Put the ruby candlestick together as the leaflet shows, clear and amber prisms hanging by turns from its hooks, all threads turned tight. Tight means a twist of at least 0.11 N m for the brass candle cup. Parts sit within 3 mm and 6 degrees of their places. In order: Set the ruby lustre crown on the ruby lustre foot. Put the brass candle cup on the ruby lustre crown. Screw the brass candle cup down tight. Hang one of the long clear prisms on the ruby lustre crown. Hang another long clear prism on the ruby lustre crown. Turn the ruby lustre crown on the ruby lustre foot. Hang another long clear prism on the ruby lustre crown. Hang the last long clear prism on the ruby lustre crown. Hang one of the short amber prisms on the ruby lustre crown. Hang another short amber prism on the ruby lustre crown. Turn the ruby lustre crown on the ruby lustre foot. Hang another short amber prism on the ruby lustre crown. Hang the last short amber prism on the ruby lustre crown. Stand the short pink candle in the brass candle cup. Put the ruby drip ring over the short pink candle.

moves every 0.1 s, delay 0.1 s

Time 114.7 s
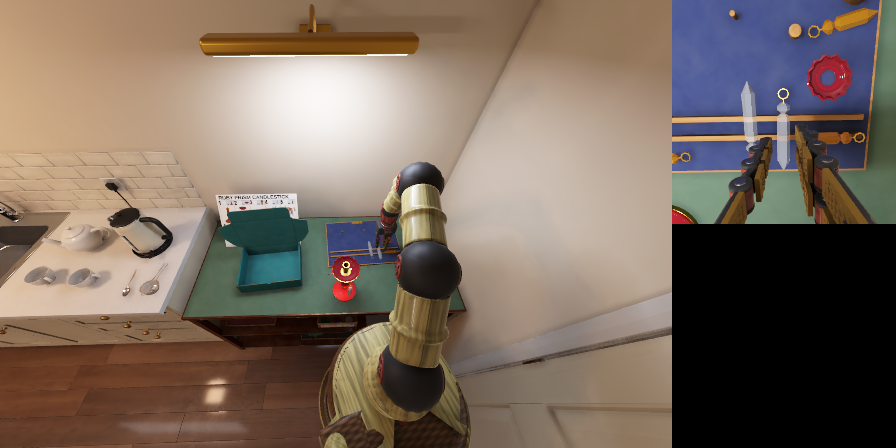C551 R559747415500600499600500508026e550592355

R499498499
hold
hold
hold
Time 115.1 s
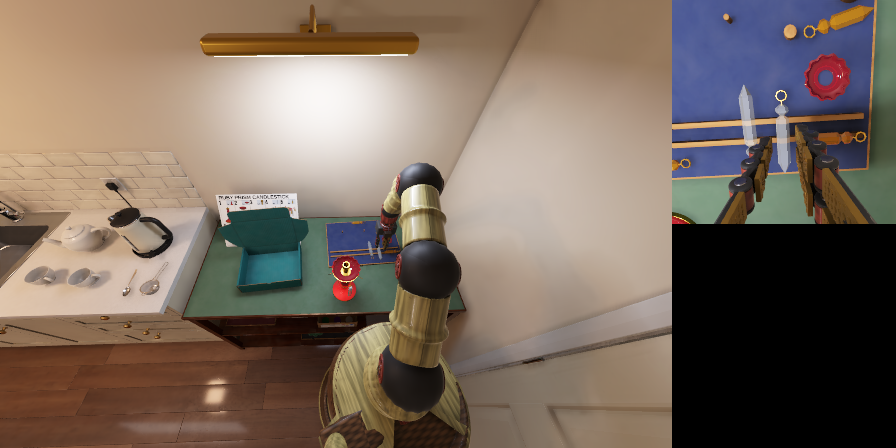C551 R559748416500600500600500506026e550593356

R499498498
R498498498
hold
hold
hold
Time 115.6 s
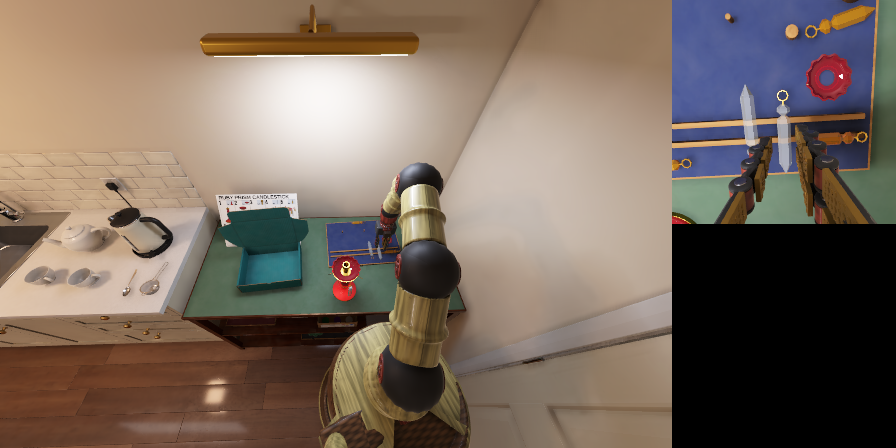C551 R558748416500600500600500506026e550593356

R499504499
R499510499
R499515498
R499516499
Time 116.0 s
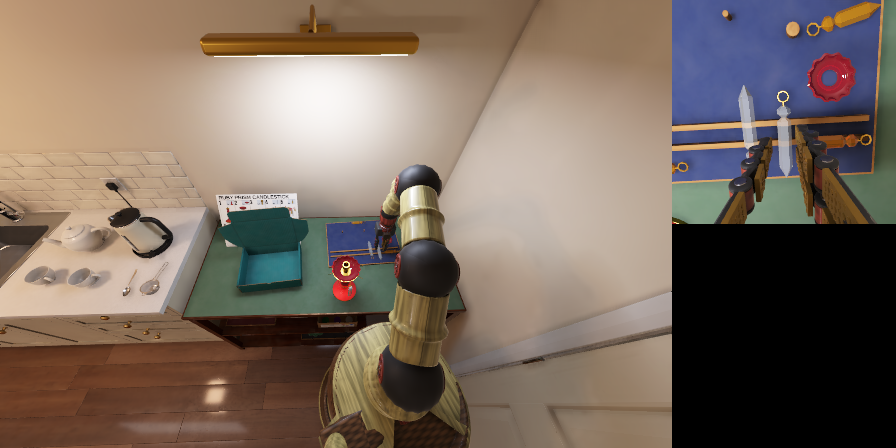C551 R558751416500600500600500506026e550595357

R499514499
R500511499
R500507498
R500504499
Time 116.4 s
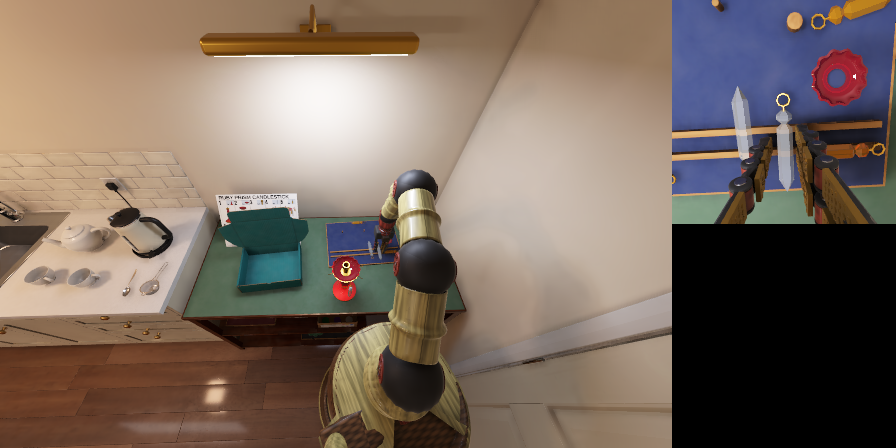C551 R558758416500600500600500506026e550600359

hold
hold
hold
R499499498500500500474
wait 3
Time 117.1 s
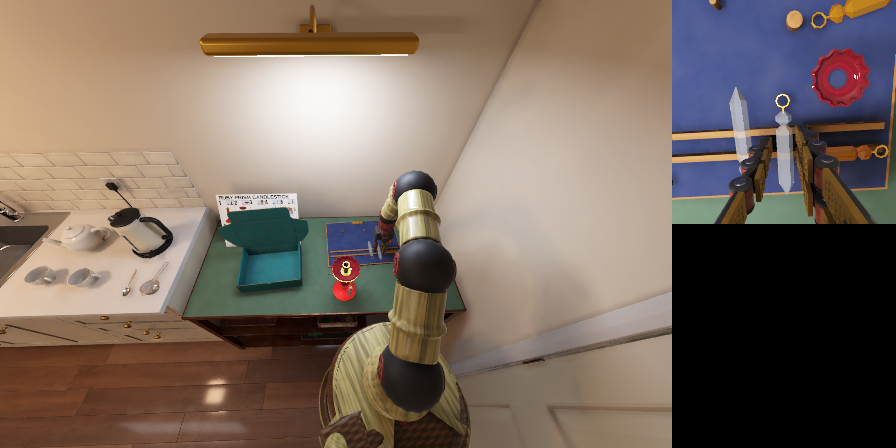C551 R558758416500600500600500506026e550601359

hold
hold
hold
hold
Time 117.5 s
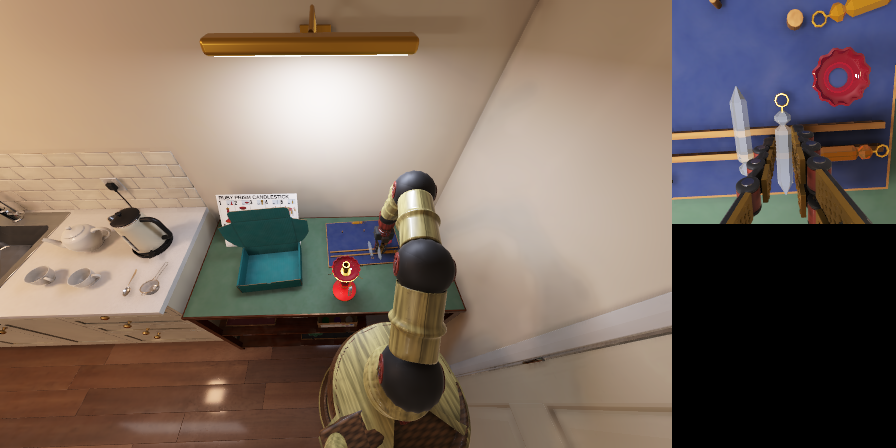C551 R558759416500600500600500506017e550601359

hold
hold
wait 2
R500495499
R500491499
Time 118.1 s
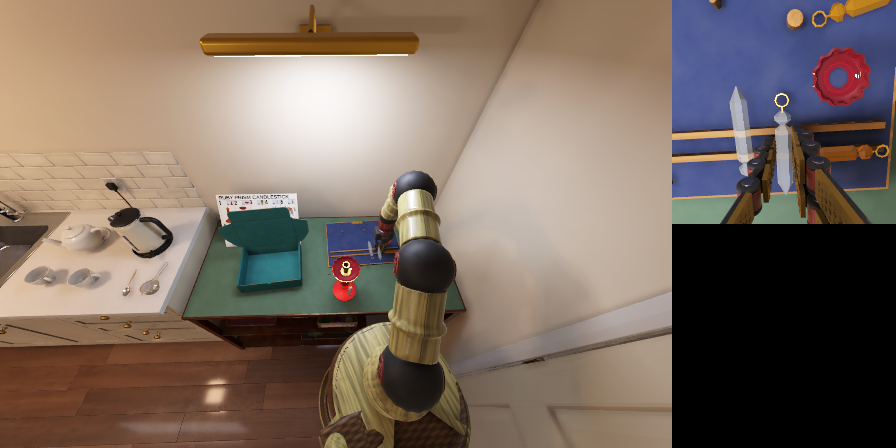C551 R558759416500600500600500506016e550602359

R499485497499498501500
R497482494497495502500
R496480491494492504500
R494482486491488507500
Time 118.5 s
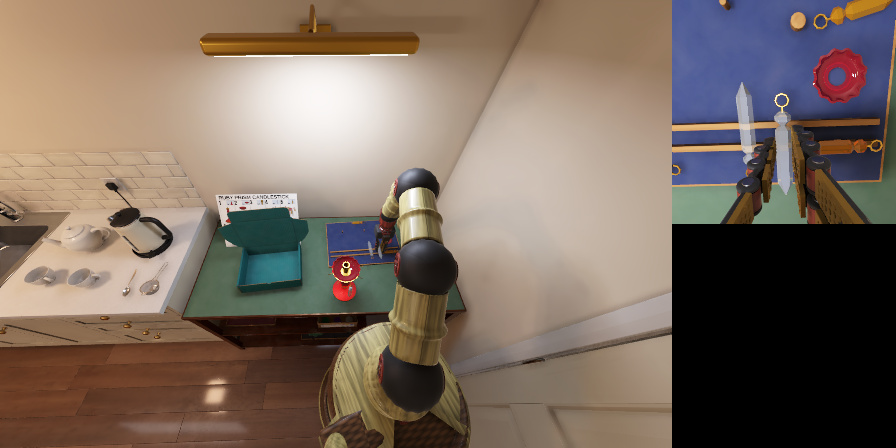C551 R558754415499600498600502510016e550598358

R492485482488484511500
R491487479487481515500
R491488478488480518500
R491489478490481520500
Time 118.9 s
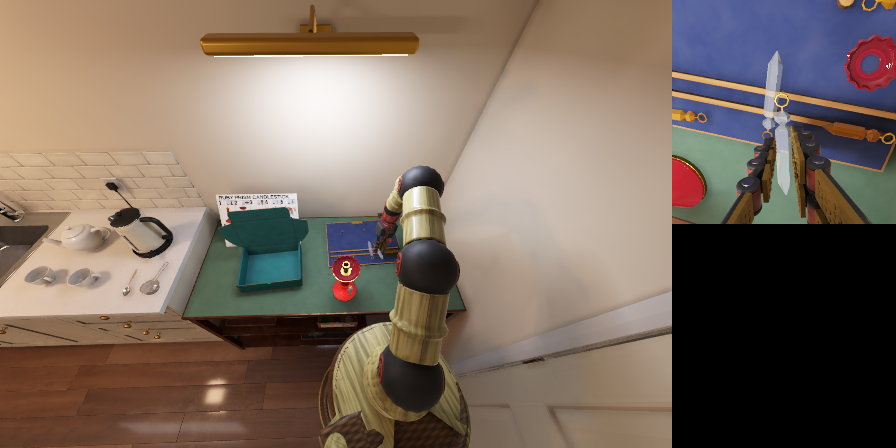C551 R555748408487597481594519530016e553597358

R490489478493482522500
R490489478495483523500
R490489478497484525500
R490489479499485526500
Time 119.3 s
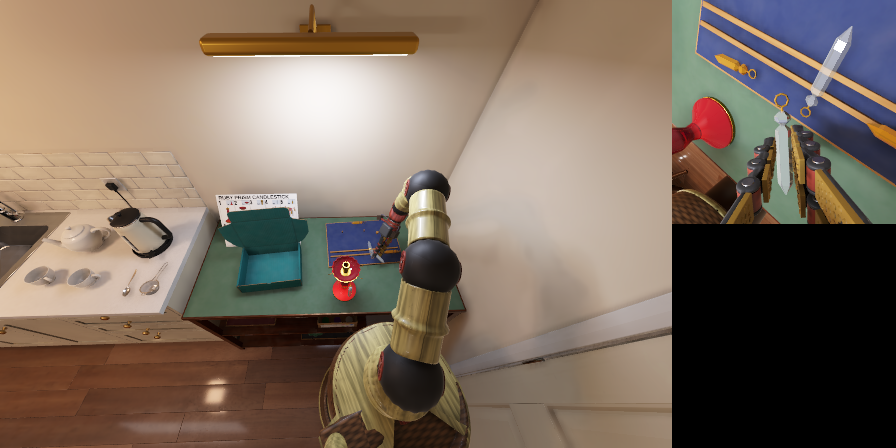C551 R551744399466587464572549550016e559602359

R491489480502486527500
R491489480504488527500
R491489481506489528500
R491490481507491528500
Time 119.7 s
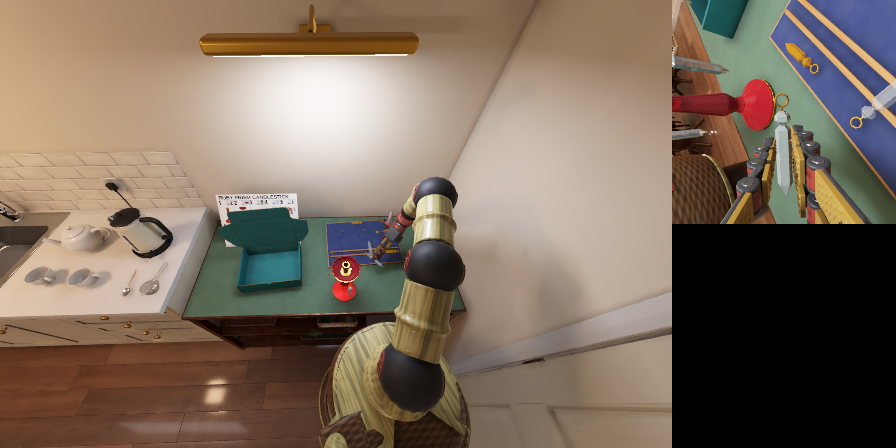C551 R547739391444570456537568563016e567608360

R491490481509493528500
R492490481511494528500
R492490481513495527500
R492490482515497527500
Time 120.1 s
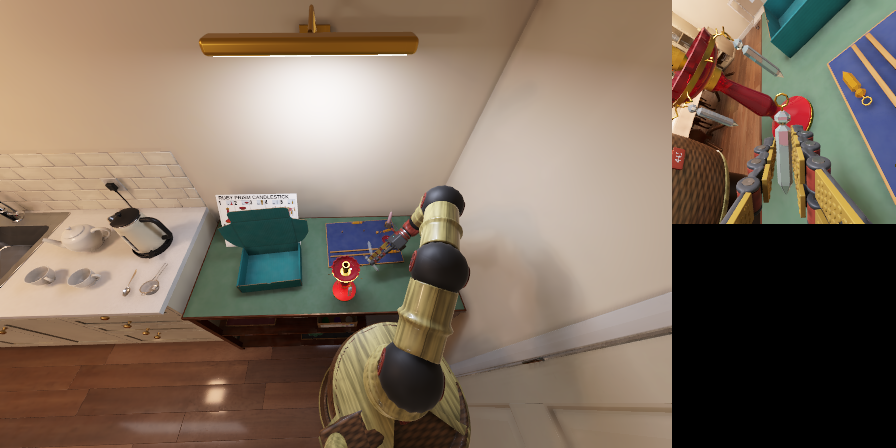C551 R543735383424549457500566575016e574615359

R492490482516499526500
R492490482517500526500
R493490483518502525500
R493490483518503524500
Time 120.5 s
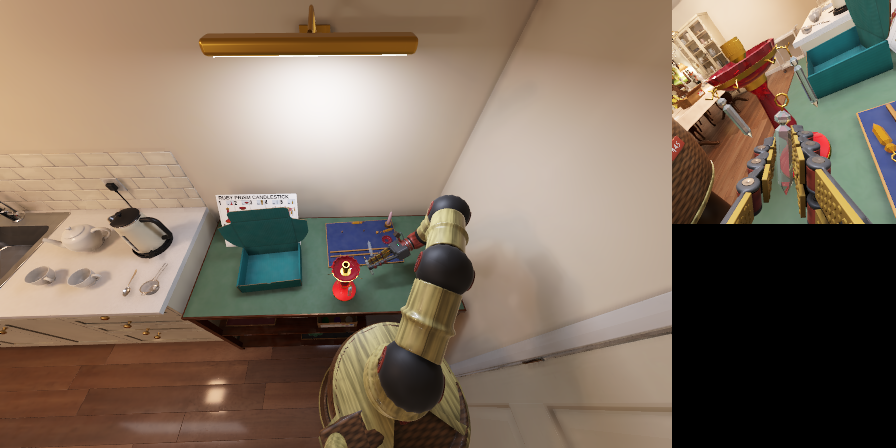C551 R540732377411526463476541588016e580622356

R494491485517504521500
R494492487515504517500
R496494490511503513500
R497496493507502508500
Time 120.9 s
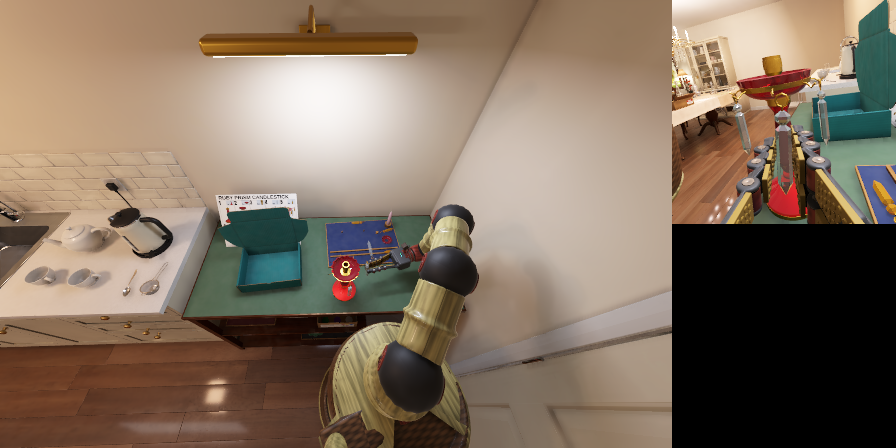C551 R537728371404506472473509596016e584628354

R498498496504501504500
R499498498
hold
hold
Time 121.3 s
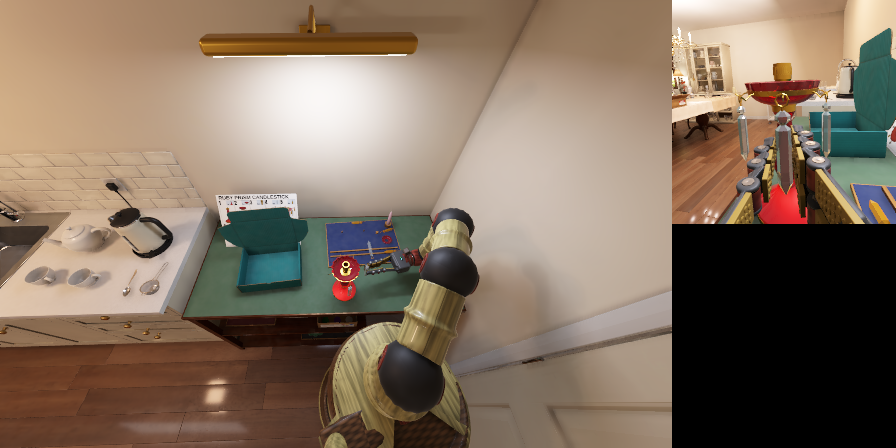C551 R536728369403500475475500597016e585631353

R496498498
R492498497
R488498496
R486498496
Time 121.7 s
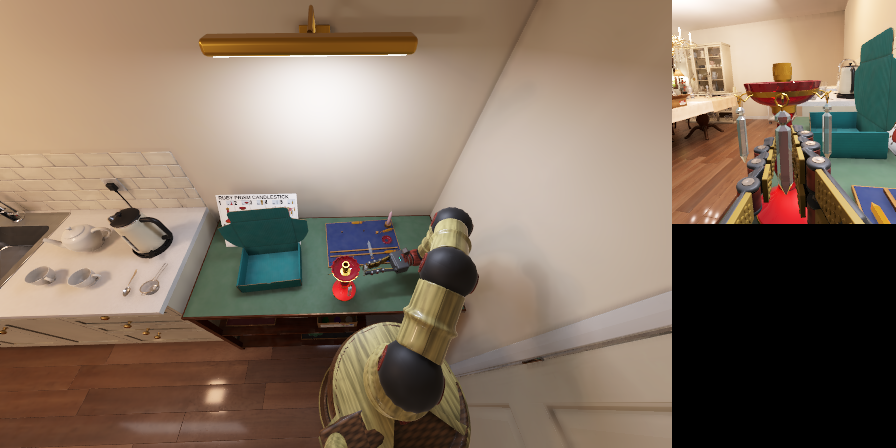C551 R534728369403500474474500597016e584630354

R488500496
R492501496
R495501496
R496502497
